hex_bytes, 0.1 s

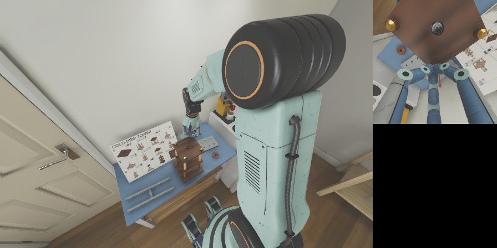R 25 537 433, -1 100 1, -77 -1 64, 0, tips 0 -10 147, 7 0 145, -6 0 146. Base. Camera 811, 0 73 69, 100 0 0

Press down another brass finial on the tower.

80080077E800800800FFF800800800800800800800800800800800800
